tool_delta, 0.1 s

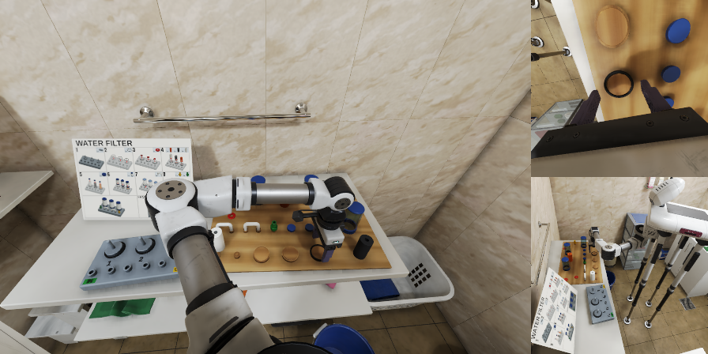R 170 563 354, -1 100 -1, -15 0 99, 72. Base. Head 20 39. Camera 1433, 0 63 78, 100 0 0

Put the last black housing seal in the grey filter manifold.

R499499509500500500500 B500500500
